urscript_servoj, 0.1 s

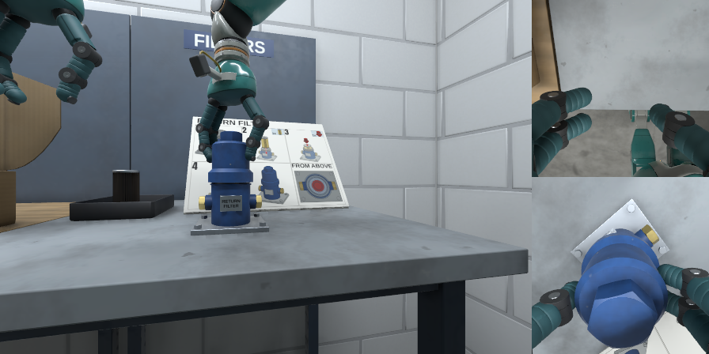R joints 165 34 -128 77 -32 72 173, 528 4 127, 0 1 -100, 55 83 1, 56, tips 0 -37 145, 12 36 147, -12 36 146. L joints 140 81 -77 106 -61 106 -30, 447 227 190, -1 0 -100, 1 -100 0, 46, tips 0 32 145, 12 -31 146, -12 -31 146. Torso joints 352. Base. Head -7 0. Camera 180 -12 86, 99 -13 0, -13 -99 0
servoj([2.8774, 0.5876, -2.2280, 1.3518, -0.5668, 1.2612, 3.0184]) # right
rq_move(142) # right
set_thumb([0.000, -0.037, 0.145]) # right
set_index([0.012, 0.036, 0.147]) # right
set_middle([-0.012, 0.036, 0.146]) # right
servoj([2.4473, 1.4186, -1.3432, 1.8464, -1.0605, 1.8461, -0.5213]) # left
rq_move(162) # left
set_thumb([0.000, 0.032, 0.145]) # left
set_index([0.012, -0.031, 0.146]) # left
set_middle([-0.012, -0.031, 0.146]) # left
set_torso([0.352])
set_base([0.000, 0.000, 0.0000])
set_head([-0.1257, 0.0011])

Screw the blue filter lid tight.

servoj([2.8758, 0.5838, -2.2254, 1.3468, -0.5674, 1.2659, 3.0150]) # right
rq_move(159) # right
set_thumb([0.000, -0.038, 0.145]) # right
set_index([0.012, 0.037, 0.147]) # right
set_middle([-0.012, 0.037, 0.146]) # right
set_middle([-0.012, -0.032, 0.146]) # left
set_base([0.000, 0.000, 0.0001])
set_head([-0.1257, -0.0008])
